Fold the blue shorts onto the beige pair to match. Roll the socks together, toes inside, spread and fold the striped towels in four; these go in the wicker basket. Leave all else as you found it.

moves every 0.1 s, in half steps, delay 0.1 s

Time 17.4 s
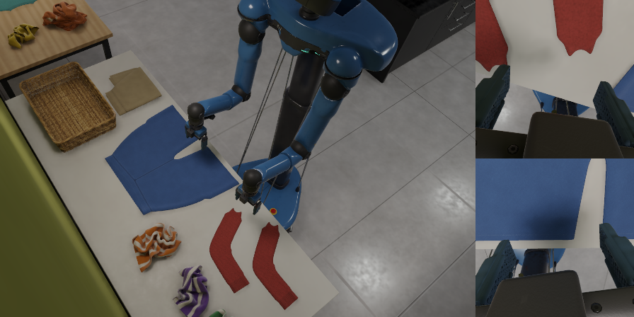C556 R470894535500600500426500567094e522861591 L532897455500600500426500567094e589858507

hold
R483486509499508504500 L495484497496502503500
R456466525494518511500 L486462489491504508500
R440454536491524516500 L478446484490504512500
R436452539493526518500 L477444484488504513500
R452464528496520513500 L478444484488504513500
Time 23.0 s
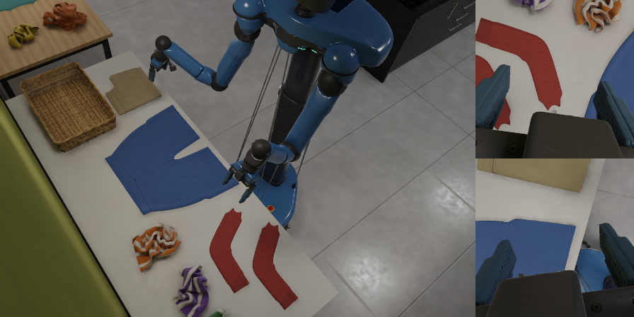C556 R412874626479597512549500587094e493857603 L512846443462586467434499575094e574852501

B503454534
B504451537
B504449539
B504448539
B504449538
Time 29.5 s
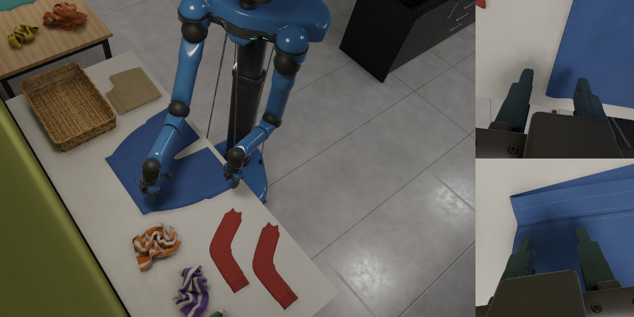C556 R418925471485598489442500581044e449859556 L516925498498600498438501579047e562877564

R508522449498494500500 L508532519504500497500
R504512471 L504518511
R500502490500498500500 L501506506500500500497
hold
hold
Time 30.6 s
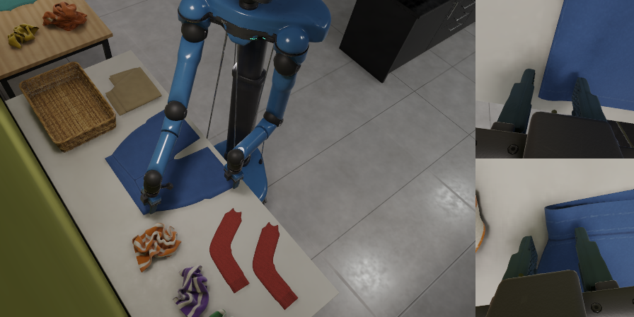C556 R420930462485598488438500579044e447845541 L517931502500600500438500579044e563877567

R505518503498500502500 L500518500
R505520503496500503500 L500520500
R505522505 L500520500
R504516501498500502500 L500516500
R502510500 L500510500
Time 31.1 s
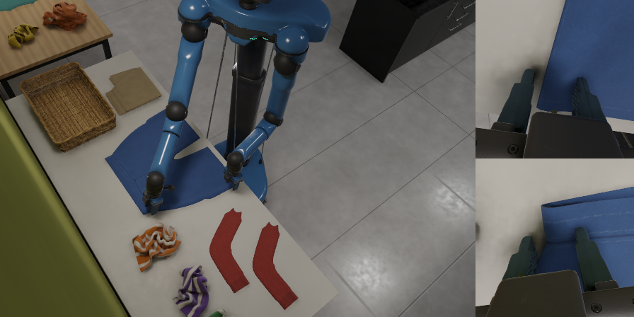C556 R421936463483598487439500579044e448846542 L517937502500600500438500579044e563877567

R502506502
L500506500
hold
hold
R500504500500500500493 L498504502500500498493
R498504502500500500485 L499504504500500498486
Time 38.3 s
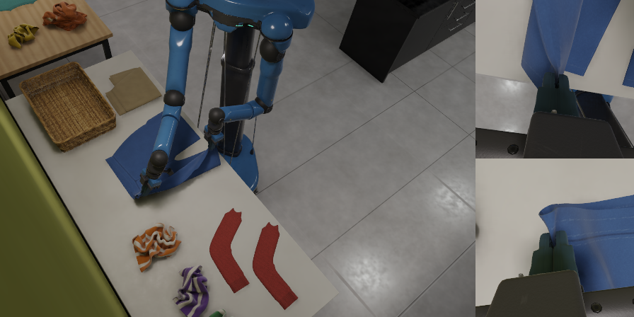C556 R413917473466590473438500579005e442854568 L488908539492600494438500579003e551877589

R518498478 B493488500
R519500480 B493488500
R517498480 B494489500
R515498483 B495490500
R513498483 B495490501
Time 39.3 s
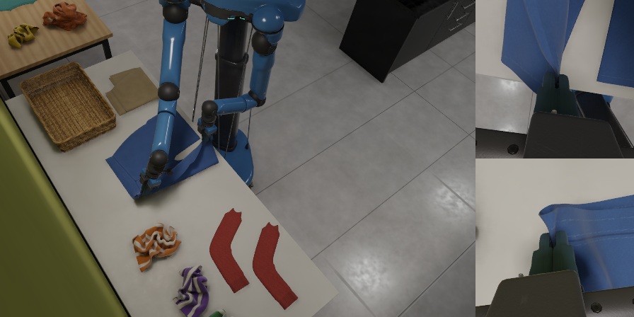C556 R413916473466590473439500579005e437842566 L480908549492600494438500578003e543877599

R504500497
hold
hold
hold
R500498500
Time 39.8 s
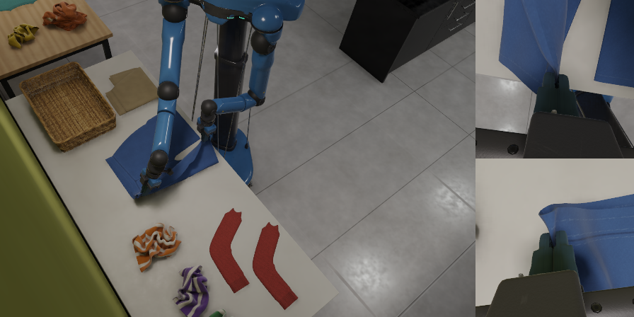C556 R413916473466590473439500579005e437840565 L479908550492600494438500579003e542877600

hold
hold
hold
hold
hold
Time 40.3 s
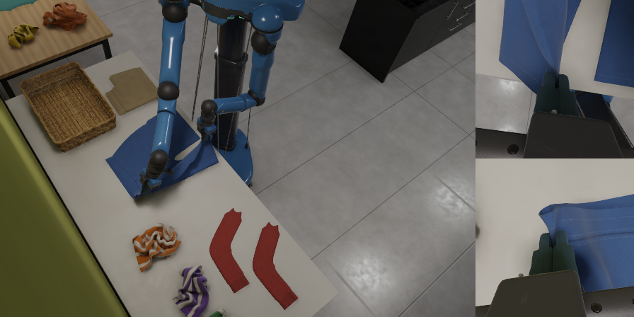C556 R413916473466590473439500579005e437840565 L479908550492600494438500578003e542877600

hold
B497496500
B493488500
B489480500
B485474500
B480468500
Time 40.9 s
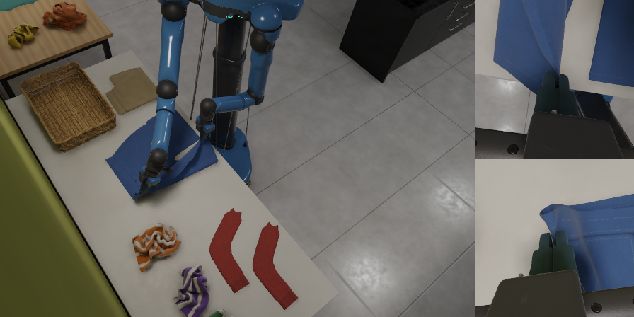C556 R411917477465590474439499579005e433840569 L477908553492600494438499578003e539877604

B478463499
B476460499
B475458500
B474457500
B474457500
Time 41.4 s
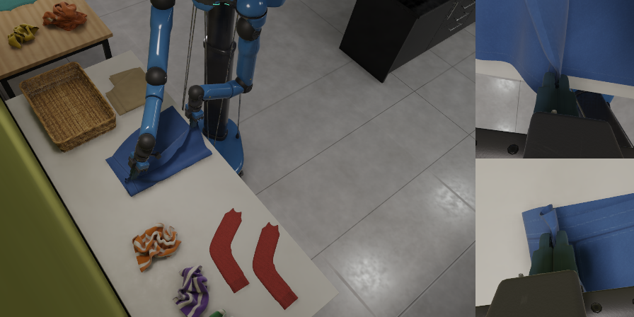C556 R395916497466590473439500579005e419840589 L461908573492600494438500579003e524877624

B475459500
B477461500
B480466500
B483472500
B487478499
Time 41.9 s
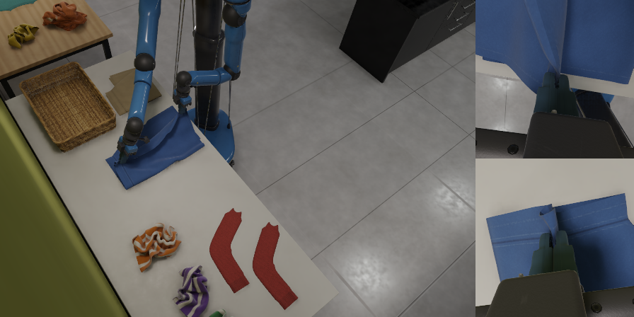C556 R379916518466590473439500579005e403840609 L446907594492600494438500579003e509877644

B491485500
B496492500
hold
hold
hold
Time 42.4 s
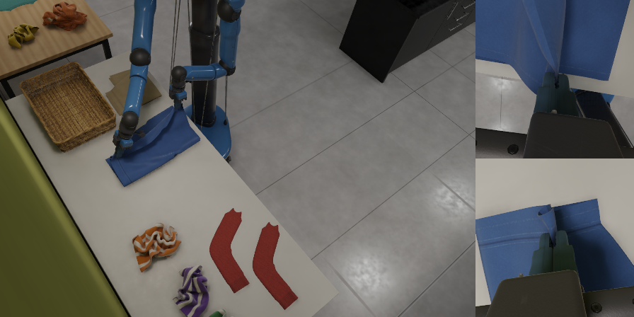C556 R374916524466590473439500579005e398840616 L440907601492600494438500579003e504877651

hold
hold
hold
hold
hold
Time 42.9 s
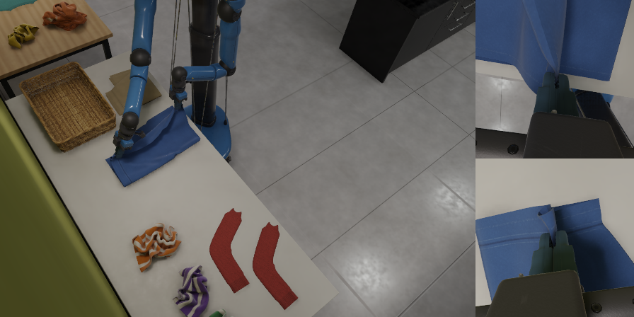C556 R374916524466590473439500579005e398840616 L441907600492600494438500579003e504877651

hold
hold
hold
R497504505497498496500 L495506507498500498500
R493508507494498491500 L489514514497500494500
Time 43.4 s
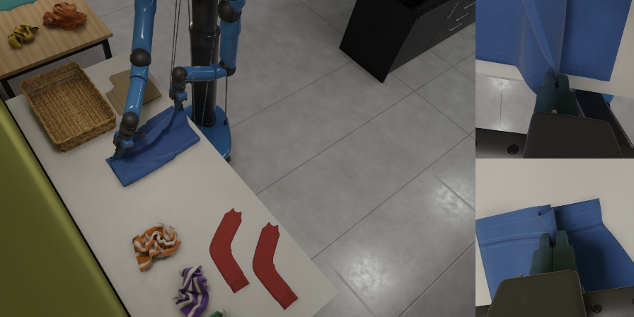C556 R374916524466590473439500579005e398840616 L441908600492600494438500579003e504877651

R490514510489496486500 L484522522494500491500
R488518511486494480500 L479528527492500489500
R489522514486494480500 L477530529492500489500
R488518513486496480500 L477530527492500489500
R490520512486496478500 L479532527494500489500
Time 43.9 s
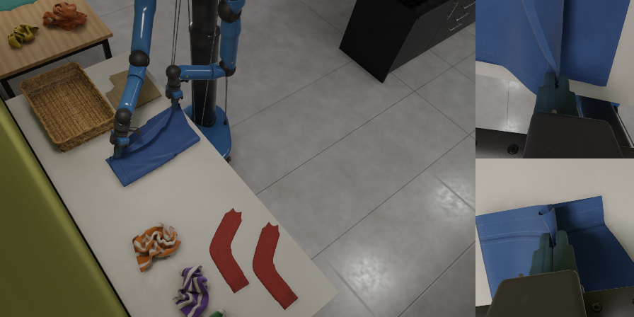C556 R372921527480591463437516576005e394851626 L436914606500599488439510578003e504877650

R490520510484494479500 L480532524494500489500
R490520510484494481500 L483532520494498489500
R492518510486494480500 L485532519495498487500
R494520509486494480500 L487532519495500487500
R496520509484494481500 L489532514495500487500
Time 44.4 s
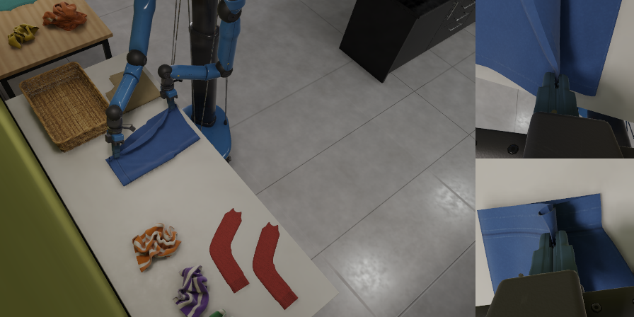C556 R369926529500587450438539569005e388858634 L431923612512598481440522577003e499877648

R496520509484494481500 L491532514495498487500
R493518507486496480500 L489530514496498489500
R495514507489496484500 L492524512496500491500
R497508505491496487500 L494518509497500493500
R499504504
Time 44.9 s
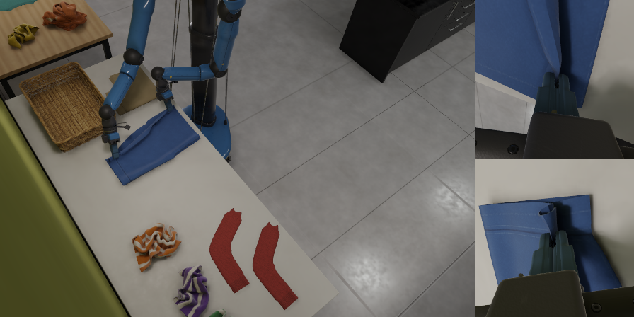C556 R368931532517578440444558559005e383859638 L428932616524594477442533575003e492877647

R500500502498500498500
hold
hold
R500500500
hold
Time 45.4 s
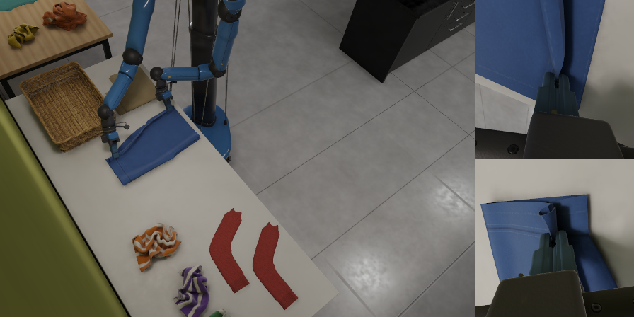C556 R368932532520576438445561557005e382859639 L427933616525594476443534575003e491876647

hold
R498496502500500500508 L500498502502500500510
R497492505500500500520 L500496502502500502522
R497492507 L500494500502500502500
R497492505500500500533 L500494500502500502531
R497492505 L500494500502500502500
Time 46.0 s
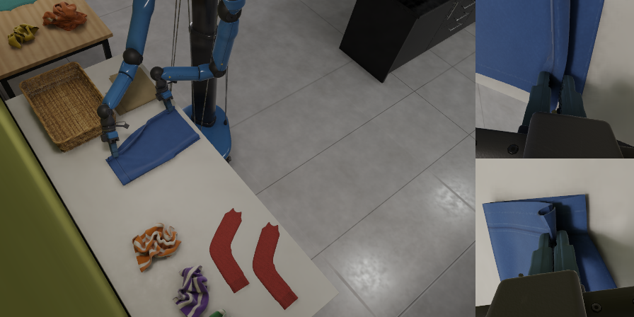C556 R367931533520576438445561557013e383860640 L427932617524594477443533575021e491877647

R495490505500500500513 L500492500502500502505
R494484509505502503500 L500484500503500506500
R492474514510502508506 L500474498504500509506
R492462522517502513500 L501460496506500511500
R491450528521502514503 L503450493507500515503
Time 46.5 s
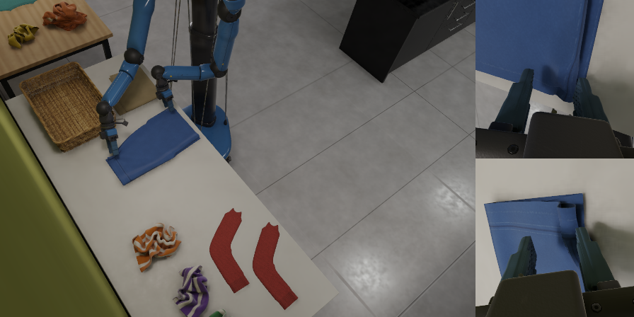C556 R366927535517579441444557560047e384862643 L427929616520596480441528576046e493877647

R501448535522502516500 L506452487505500515500
R514448540522504516503 L508460480505502513503
R523448544522504516500 L511466473502502512500
R527448546522504516503 L513468473502500512503
R527448546523502516500 L515468473502500512500
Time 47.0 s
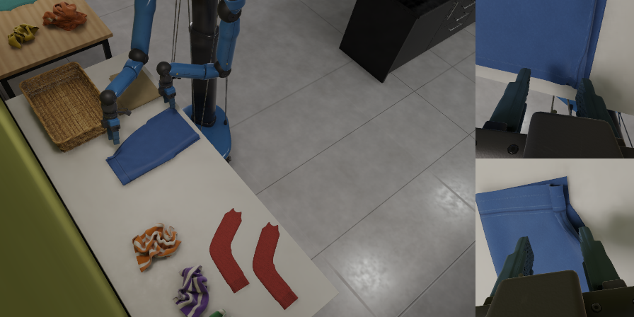C556 R367913545503590457439535571053e389866647 L429917612507599485439516578052e498877647

R527448544522502516500 L513468473502500510500
R521458537517502513500 L510474478502500508500
R515472526514502508500 L507482484499502506500
R509486513 L505490493
R503494504502500502500 L502496498500500500500
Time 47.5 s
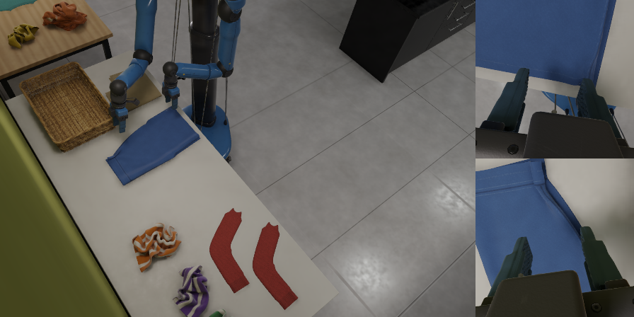C556 R373901556490596473438515577056e393866647 L432909605497599487439509578055e500877648

L500500500
hold
R502500500 L500500498
R505502505502492502500 L502500489500506500500
R508506509504484501503 L502502477500516500503
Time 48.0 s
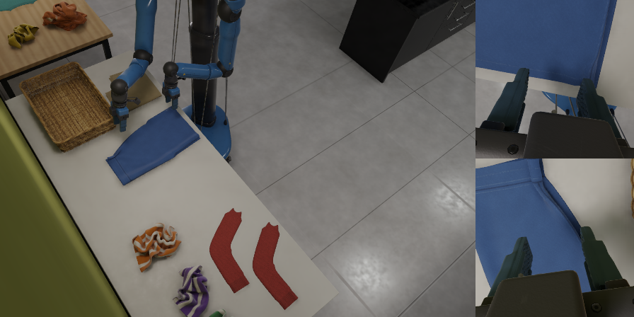C556 R374900556489596474437514577056e394866647 L432909605497599487439509579055e500877648

R511510514507478503500 L503504463500526498500
R512512520509472504500 L503506453500532498500
R514514522509468504500 L503506451500534498500
R514514522509468504500 L505506450500534498500
R514512522509468504500 L504506448500536498500
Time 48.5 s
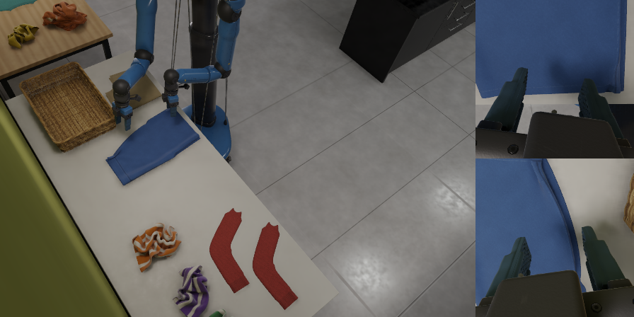C556 R377903561492597479420506559059e395868649 L433910593495599488463509592058e497877646

R514512522509468502500 L504506448500536498500
R514514522509468502500 L504506448500534498500
R514514522509468504500 L505506450500534498503
R514512522509470504500 L505506450500534498500
R514512522509470504503 L506506450499534496500
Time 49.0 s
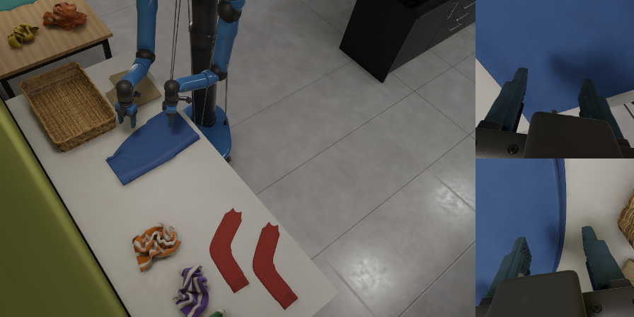C556 R381907567494599485405499532059e396869652 L434912579493599491496509600058e492876640

R514514522509468504500 L506506448499536496500
R514514522509468504500 L504506448500536498500
R514512522509468504500 L505506450500534498500
R514514522509468502500 L505506450500534498500
R514516522509468502500 L503508453502534498500
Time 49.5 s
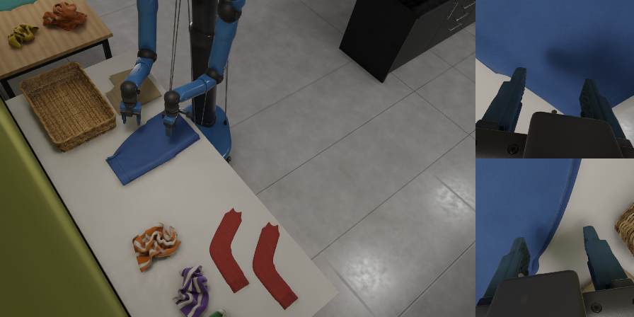C556 R385911573494599492400494501062e397870655 L436914564493600494530508595061e487874631

R517518523506468501500 L499512455502532498500
R521520522506468499500 L498514458501530496500
R523524522506466499500 L498516460501530496500
R525528522506466499500 L494518460501530496500
R527528521506466497500 L492522461501530496500
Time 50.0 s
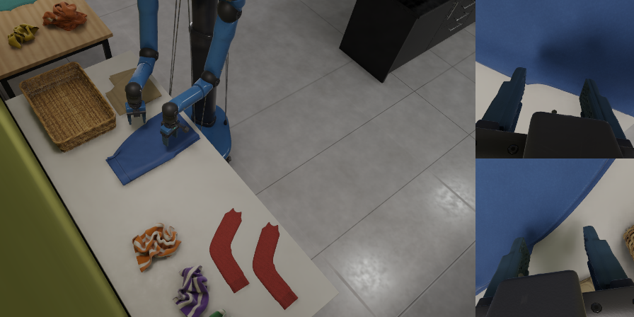C556 R390917579496600496405495469062e399872659 L435918552495600498558505582061e483871621

R527528523505466495500 L494522460501528496500
R527530523503466495500 L495522462501528496500
R522536520504470497500 L494530469501524496500
R518544517504476497500 L495540474501520496500
R510548510502486498500 L497546486500512498500
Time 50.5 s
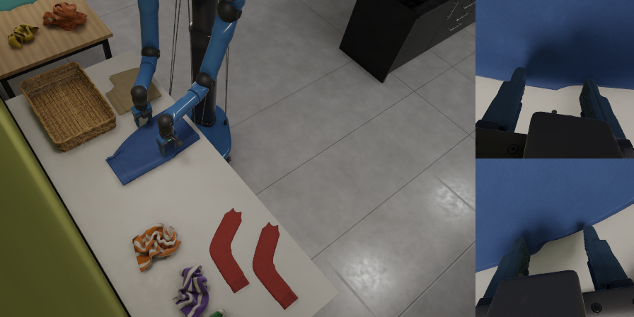C556 R397926585499600500419499442062e400874664 L433926542499600501577500564061e477865610

R505546503500496500500 L499544496
R502532500 L500532500
R500518500 L500520500
R500514500 L500514500
R500514500 L500512502
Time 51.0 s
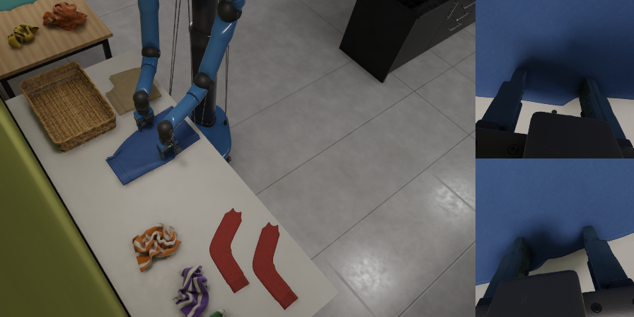C556 R398935585500600500421500438062e401874665 L433936541500600500579500561061e475863607

R500508500 L500508502
hold
hold
R500506500500500500492 L500508502502500500492
hold
L500506502
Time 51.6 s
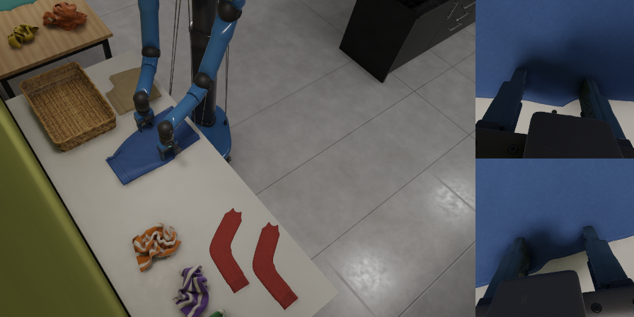C556 R398936585500600500421500439061e401874665 L433936541499600500579501562061e475863607

hold
R498504500
hold
hold
R500504500502500500492 L502506502502500498492
hold
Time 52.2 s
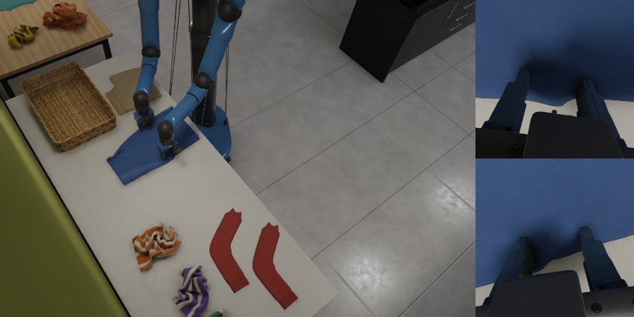C556 R398936586500600500421500438048e401874665 L433936541499600500579501561054e475863607

hold
hold
hold
hold
R498504500500500500491 L503506504502500500492
hold
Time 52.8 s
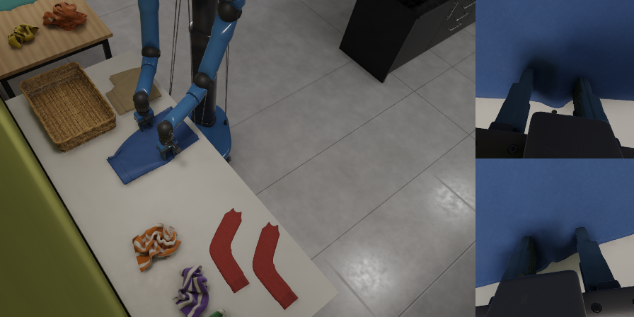C556 R398936586500600500421500438046e401874665 L433936541500600500579500561046e475862607

hold
hold
hold
hold
R500504500500500502492 L502506502502500500491
hold
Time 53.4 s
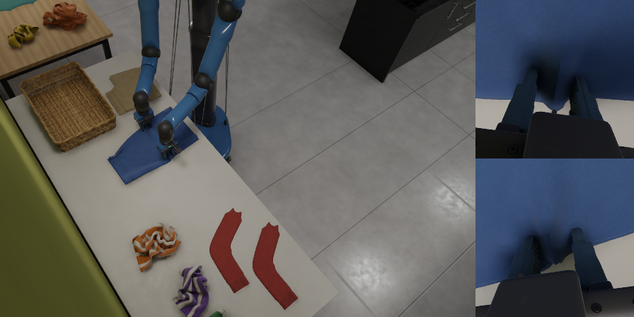C556 R398936585500600500421500438038e401874665 L433936541499600500579500561038e475863607

hold
hold
hold
hold
R500504500500500500492 L500506502500500498492
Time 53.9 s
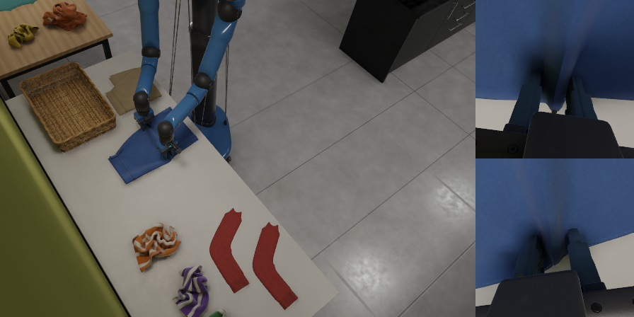C556 R398936585500600500421499438030e401874665 L433936541499600500579501561030e475863607

hold
L503506504
hold
hold
R498504500502500500490 L502506502502498500492
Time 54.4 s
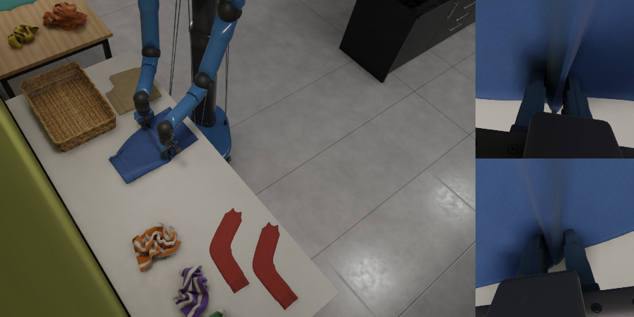C556 R398936585500600500421499438023e401874665 L433936541500600499579501561023e475863607

R498504500502500500490
hold
R500506500500502500494 L502506502502500500492
hold
R500506502500500500494 L500506502
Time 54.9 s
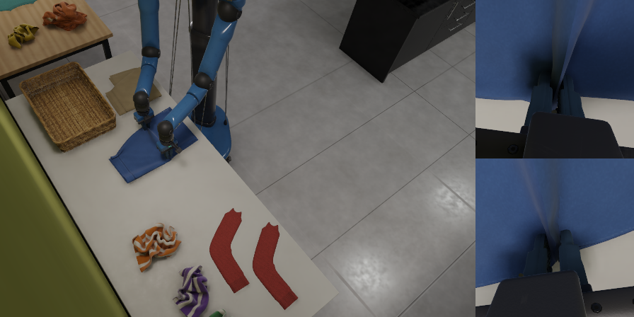C556 R398936585500600500421500439015e401874665 L433936541499600500579501562010e475863607

hold
R498506500500500500495 L500506502502500498495
R498506500502500500495 L500506502502500498495
hold
hold
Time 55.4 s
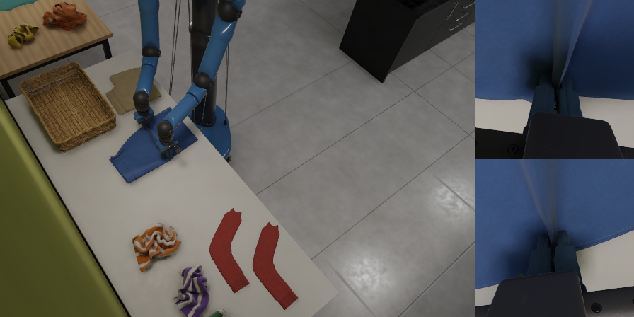C556 R398936585500600500421500439008e401874665 L433936541500600500579500562008e475862607

R500506502500500500500
hold
hold
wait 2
R498502500 L500502502
R498490500e500484500 L500488502e502484502
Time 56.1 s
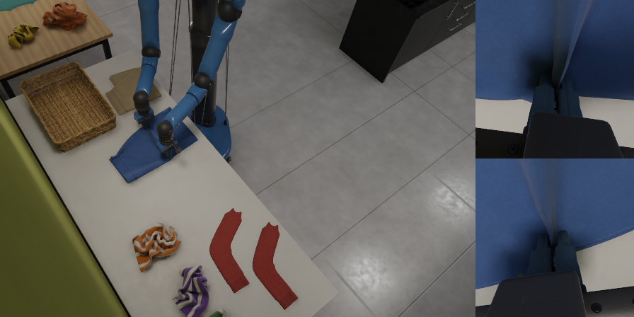C556 R398936585500600500421500439008e401874665 L433936541500600500579500562008e475862607

R500470500e500466500 L500472502e502466502
R500454502e500458500 L500456500e502458502
R500450502e500460500 L502450502e502462502
R500456502e500460500 L502454502e502462502
R500460500e500460500 L500458502e500460502
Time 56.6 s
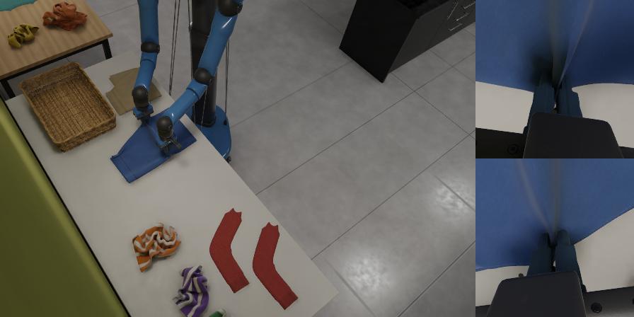C556 R398926586500600500421500439008e401866665 L433926541500600500579500562008e475855607

R500464500e500460500 L500464500e500460500
R500474500e500460500 L500474498e500458498
hold
hold
L500500502
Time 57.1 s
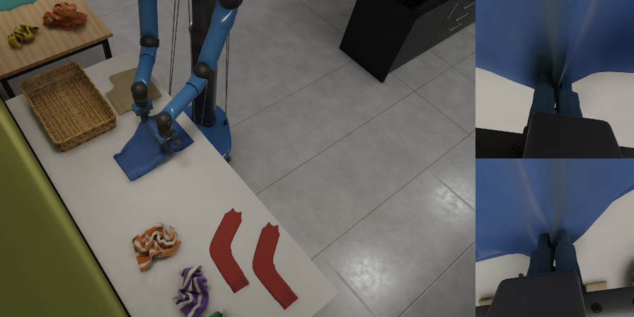C556 R398920586500600500421500439008e401856665 L433920541500600500579499562008e475845607

hold
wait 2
R498482500498500502500 L500484500497500505500
R498464500495500507500 L500464500495500507500
R498446500492500510500 L498446500492500510500
R498434500490500512500 L498434500490500512500
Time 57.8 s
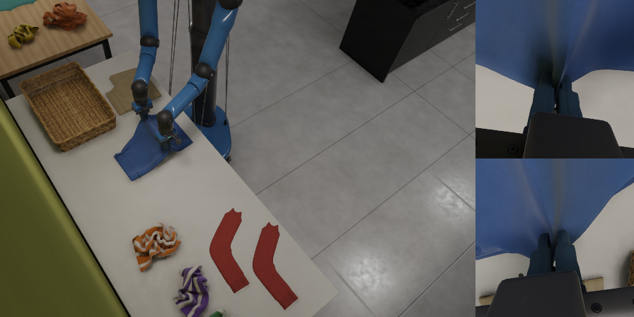C556 R398916585498600498421497439008e401857666 L433916541498600498579503562008e477847609

R498428500491500514500 L500428500491500514500
R498428500491500514500 L498426498491500514500
R496428501491500514500 L496428499489500514500
R492428502489500514500 L492428502489500514500
R489428504489500516500 L489428506489500514500
